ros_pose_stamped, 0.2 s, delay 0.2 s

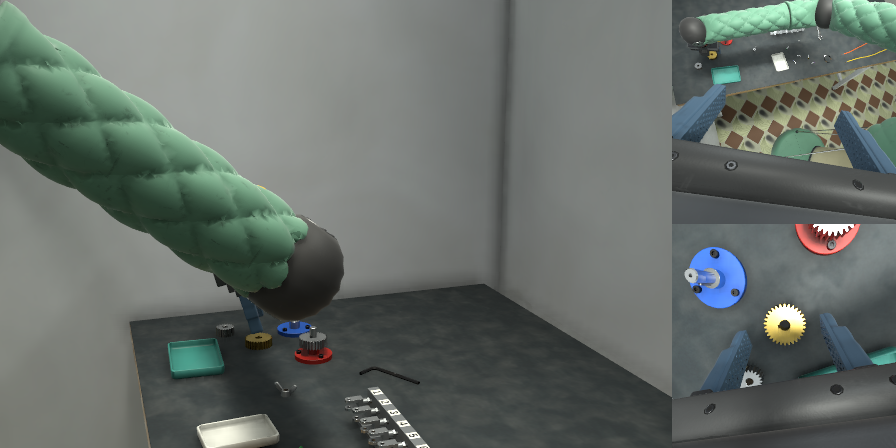R 818 -273 51, 11 -24 -97, -91 -42 0, 69. L 451 10 638, 11 -67 -73, -98 -20 4, 110. Camera -383 -874 530, 91 34 -23, 35 -94 -1
right_pose: {position: {x: 0.8179, y: -0.2725, z: 0.0513}, orientation: {x: 0.835, y: -0.534, z: 0.110, w: 0.071}}
right_gripper: {position: 0.0695}
left_pose: {position: {x: 0.4509, y: 0.0096, z: 0.6380}, orientation: {x: 0.726, y: -0.582, z: 0.272, w: 0.246}}
left_gripper: {position: 0.1100}

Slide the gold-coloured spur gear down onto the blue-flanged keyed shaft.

right_pose: {position: {x: 0.8179, y: -0.2751, z: 0.0214}, orientation: {x: 0.833, y: -0.538, z: 0.109, w: 0.072}}
right_gripper: {position: 0.0585}
left_pose: {position: {x: 0.4511, y: 0.0096, z: 0.6380}, orientation: {x: 0.726, y: -0.582, z: 0.272, w: 0.246}}
